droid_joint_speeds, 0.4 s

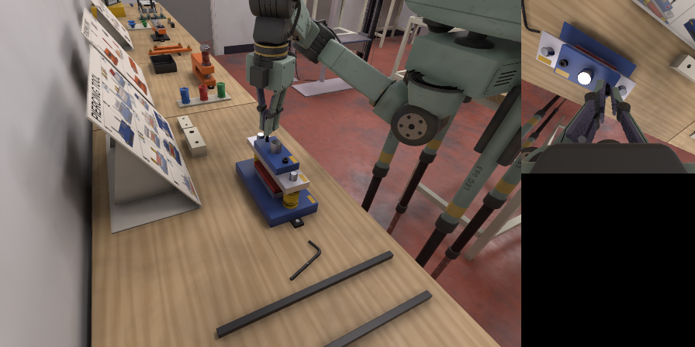R joints 70 107 -60 107 -63 112 -162, 619 -87 165, 0 0 -100, 49 -87 0, 9. Torso joints 582. Base. Camera 870 406 477, -33 -69 -64, -91 41 3

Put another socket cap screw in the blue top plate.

[0.06, 0.06, -0.09, 0.05, 0.03, -0.12, -0.04, 1.00, 0.002, 0.000, 0.000, 0.000]
